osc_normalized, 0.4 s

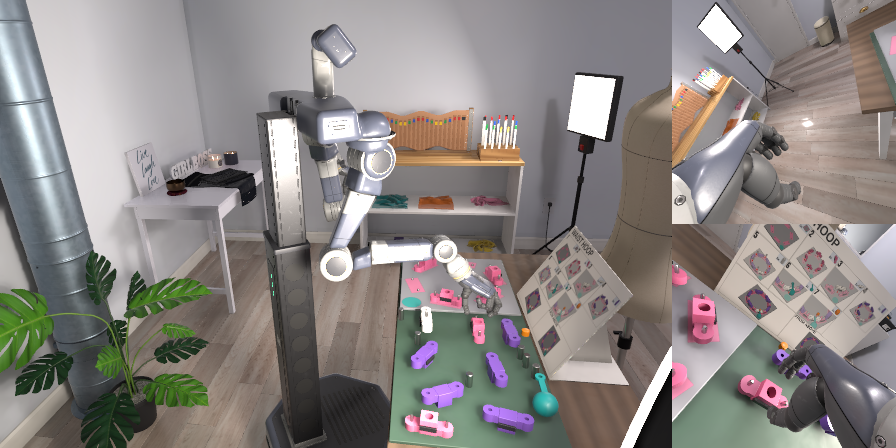R 361 -344 86, 0 0 -100, 87 -49 0, 49, tips 15 15 125, 24 78 125, 6 78 126, -10 40 66, -22 39 60. L 303 471 212, 0 0 -100, -100 -8 0, 49, tips 15 -15 124, 21 -79 125, 4 -79 125, -12 -79 122, -28 -81 109. Base. Camera -400 -1278 849, 31 87 -38, 94 -35 -4

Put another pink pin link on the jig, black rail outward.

[0.005, -0.004, -0.063, 0.000, 0.000, 0.000, -0.02, 0.000, 0.000, 0.000, 0.000, 0.000, 0.000, 0.000, 0.000, 0.000, 0.000, 0.000, 0.000, 0.000, 0.000, 0.000, 0.000, 0.000, 0.000, 0.000, 0.000, 0.000, -0.02, 0.000, 0.000, 0.000, 0.000, 0.000, 0.000, 0.000, 0.000, 0.000, 0.000, 0.000, 0.000, 0.000, 0.000, 0.000, 0.000, 0.000, 0.000]
